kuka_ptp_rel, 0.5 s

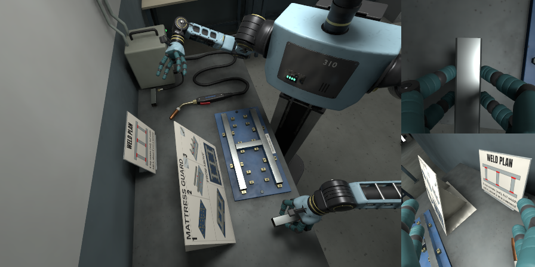R joints -41 19 82 114 -68 90 -124, 247 -509 1091, 84 37 -40, 19 -88 -43, 112, tips 19 -66 131, 19 66 131, -19 66 131, -19 -66 131. L joints 38 57 -62 117 -128 66 -73, 444 171 887, 28 -22 -93, -63 -77 -1, 24, tips 18 20 130, 19 -20 131, -19 -20 131, -19 20 131. Torso joints 767. Base. Camera 690 54 1668, -38 -39 -84, -60 80 -9

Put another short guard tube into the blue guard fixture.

L: PTP_REL {A1 -0.45, A2 -12.49, A3 -5.72, A4 7.80, A5 -12.54, A6 9.76, A7 13.41}
L: GRIP(9.6)
